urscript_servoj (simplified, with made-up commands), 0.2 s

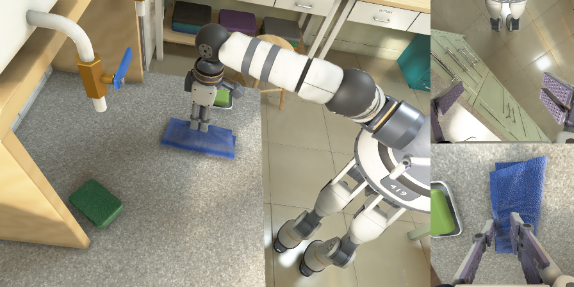R joints 147 0 -78 79 51 -87 -14, 368 -503 51, 0 0 -100, 87 49 0, 27. L joints 158 7 95 83 -43 -104 84, 280 -24 178, 0 0 -100, 0 100 0, 120. Torso joints 389. Camera 754 -221 613, -51 -30 -81, -65 74 14
right: servoj([2.5726, 0.0070, -1.3609, 1.3801, 0.8969, -1.5192, -0.2403])
right: rq_move(198)
left: servoj([2.7559, 0.1261, 1.6560, 1.4523, -0.7552, -1.8069, 1.4672])
left: rq_move(0)
set_torso([0.389])

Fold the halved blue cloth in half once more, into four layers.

right: servoj([2.6891, 0.0404, -1.2082, 1.3775, 0.7386, -1.4262, -0.1500])
